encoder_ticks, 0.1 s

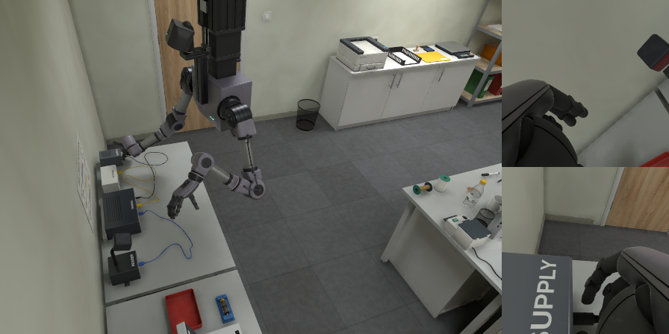R joints 8 18 53 -18 -65 140, 396 -558 32, 36 -10 -93, -59 -79 -14, 16, tips 15 25 108, 23 68 109, 5 44 72, -11 41 64, -27 38 58. L joints -2 32 142 4 -95 7, 416 401 427, 14 41 -90, -99 3 -14, 96, tips 15 12 123, 26 -105 124, 5 -106 125, -16 -106 122, -40 -102 103. Torso joints 602. Base. Camera 805 1343 1535, -46 -60 -65, -82 56 6
2141,2252,2647,1839,1309,3645,16,15,25,108,23,68,109,5,44,72,-11,41,64,-27,38,58,2026,2407,3664,2089,966,2132,96,15,12,123,26,-105,124,5,-106,125,-16,-106,122,-40,-102,103,602,0,0,2048

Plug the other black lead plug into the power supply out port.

2143,2252,2646,1840,1308,3644,15,15,25,108,22,68,109,5,44,74,-12,40,66,-27,37,59,2026,2406,3664,2089,966,2131,96,15,12,123,26,-105,124,5,-106,125,-16,-106,122,-40,-102,103,602,0,0,2048
